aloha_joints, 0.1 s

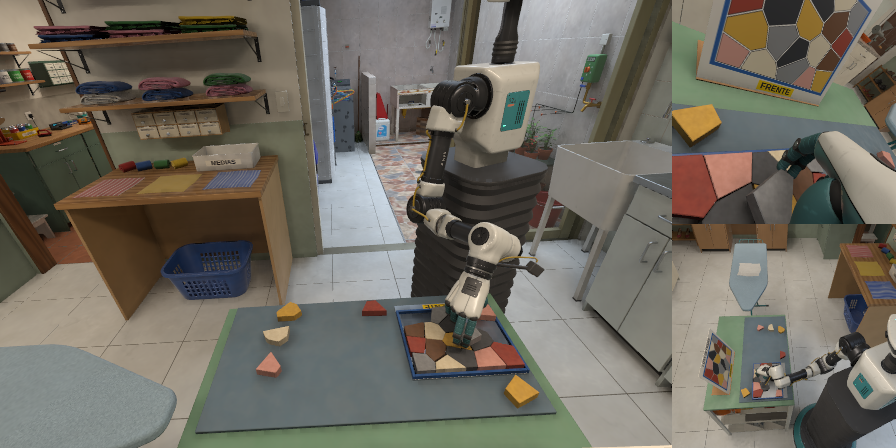R joints 0 14 102 -18 -84 61, 405 -392 75, 0 0 -100, 51 -86 0, 56, tips 15 11 125, 24 81 125, 6 82 125, -10 42 56, -22 42 51. Torso joints 454. Base. Camera 778 -831 674, -82 28 -49, 36 93 -6
[0.001, 0.250, 1.779, -0.317, -1.458, 1.062, 0.58, 0.015, 0.011, 0.125, 0.024, 0.081, 0.125, 0.006, 0.082, 0.125, -0.010, 0.042, 0.056, -0.022, 0.042, 0.051, 0.454, 0.000, 0.000, 0.000]

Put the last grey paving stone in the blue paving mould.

[-0.002, 0.231, 1.779, -0.326, -1.436, 1.031, 0.42, 0.016, 0.024, 0.124, 0.023, 0.075, 0.125, 0.006, 0.075, 0.124, -0.010, 0.042, 0.056, -0.022, 0.042, 0.051, 0.454, 0.000, 0.000, 0.000]
